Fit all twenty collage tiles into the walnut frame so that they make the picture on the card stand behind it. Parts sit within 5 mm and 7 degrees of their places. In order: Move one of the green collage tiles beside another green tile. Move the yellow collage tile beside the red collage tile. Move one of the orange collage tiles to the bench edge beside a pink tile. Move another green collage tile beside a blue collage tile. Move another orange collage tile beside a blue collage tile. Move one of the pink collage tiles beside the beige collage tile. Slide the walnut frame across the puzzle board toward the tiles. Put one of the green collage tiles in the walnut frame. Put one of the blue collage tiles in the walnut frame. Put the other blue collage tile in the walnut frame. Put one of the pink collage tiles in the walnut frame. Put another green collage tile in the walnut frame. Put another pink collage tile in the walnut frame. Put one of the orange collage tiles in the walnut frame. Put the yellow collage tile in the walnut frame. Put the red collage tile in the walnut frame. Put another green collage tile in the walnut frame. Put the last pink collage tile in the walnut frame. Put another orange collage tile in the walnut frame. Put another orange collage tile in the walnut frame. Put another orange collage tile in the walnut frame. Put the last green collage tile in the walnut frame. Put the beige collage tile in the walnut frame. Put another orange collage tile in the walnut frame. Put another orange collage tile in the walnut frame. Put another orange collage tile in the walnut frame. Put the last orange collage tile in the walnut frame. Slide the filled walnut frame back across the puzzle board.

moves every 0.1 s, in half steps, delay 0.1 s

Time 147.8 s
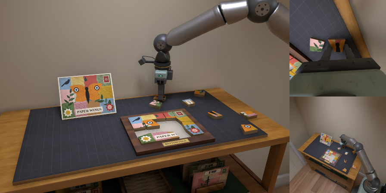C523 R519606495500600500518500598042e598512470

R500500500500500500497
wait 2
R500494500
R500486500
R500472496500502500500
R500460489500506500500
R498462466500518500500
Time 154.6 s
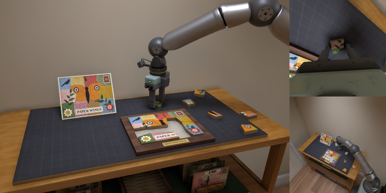C523 R514607478500600500559500581054e595513458

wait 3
R500500500500500500497
hold
hold
R500494500
R500486500
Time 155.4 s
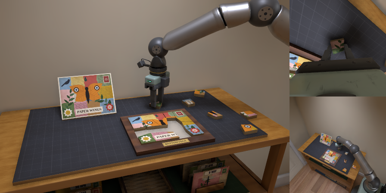C523 R514606478501600500559500581040e595513458

R498470496
R497462488500504500500
R492466466500512500500
R486476443500520500500
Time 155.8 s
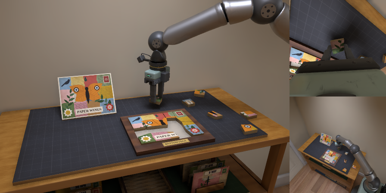C523 R512599473500600500564500577040e596511456

R480486419502526499500
R476496406502532499500
R473500398500534500500
R473502398500534500500
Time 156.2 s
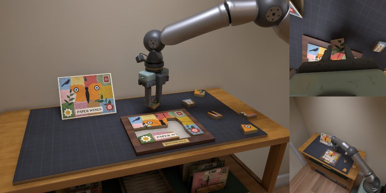C523 R508598455501600500579499562040e594514445

R474500396500534500500
R474502396500536500500
R474502400498534501500
R475506408498532501500
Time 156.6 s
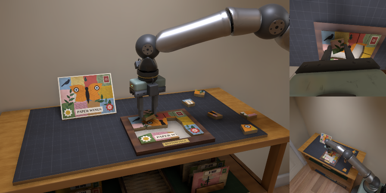C523 R502598432501600500592499539040e590522434

R482508429500526500500
R487510451500516500500
R493508475500508500500
R497506493
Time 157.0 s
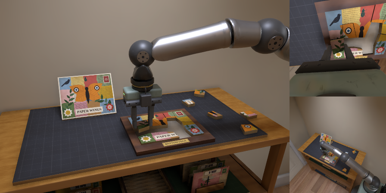C523 R499600421501600500597499526040e588530429

hold
hold
R500500500
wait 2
R500504500
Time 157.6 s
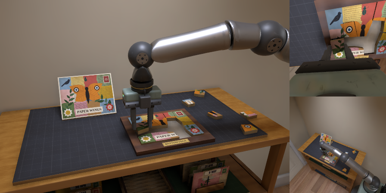C523 R499600421501600500597499526040e588530429

R501508502
R501510502
R500508500
R502508499
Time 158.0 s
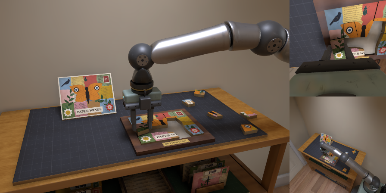C523 R499602421501600500597499526040e588530429

R502508499
hold
hold
hold
R497506499501502502500
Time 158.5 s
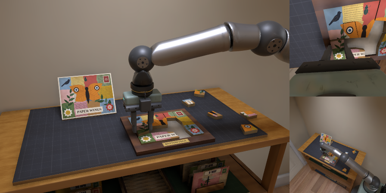C523 R499603421501600500597499526040e588530429

R496514500
R497512499500502500500
R500506500
R500504500
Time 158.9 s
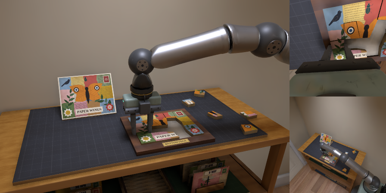C523 R499605421500600500597500524040e587531429

R500502500500500500510
R500502500500500500506
hold
R500500500
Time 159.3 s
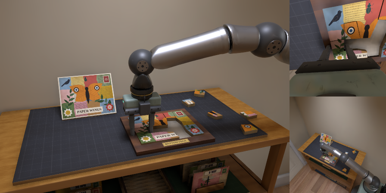C523 R499605421500600500597500524046e587531429

hold
hold
R500496500
R500488500500498500500
R504476505500492500500
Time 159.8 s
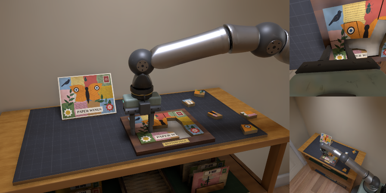C523 R499604421500600500597500525046e587531429

R509470511500484500507
R520474526500462500500
R531482541500438500500
R541490554500422500500
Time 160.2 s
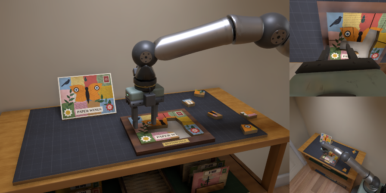C523 R503599426500600500586500551053e591521431

R547496558499414498500
R548498560499410498500
R548500560500410500500
R548500560500410500500
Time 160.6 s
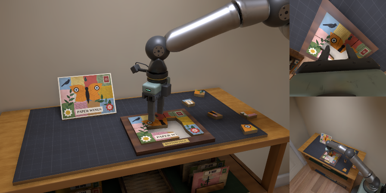C523 R515599441500600500527500596053e598508441

R548500560500408500500
R546500561500408500500e530464559
R548498560502408499500
R548498560502408499500
